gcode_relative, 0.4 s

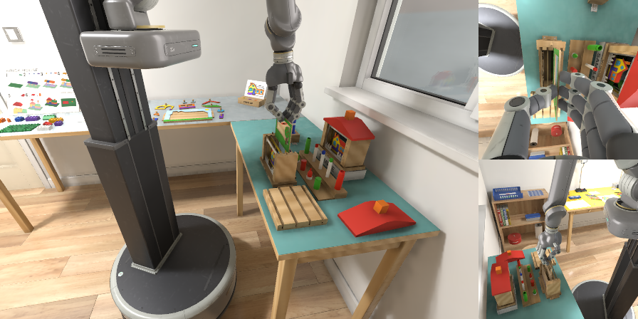R 444 173 230, 11 5 -99, 89 44 12, 0, tips 0 -12 175, 30 8 177, 0 8 178, -30 9 177. Base. Camera 515 -580 500, -26 82 -52, 95 30 0

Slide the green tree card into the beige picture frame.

G91 G1 X-0.1 Y0.3 Z-36.3
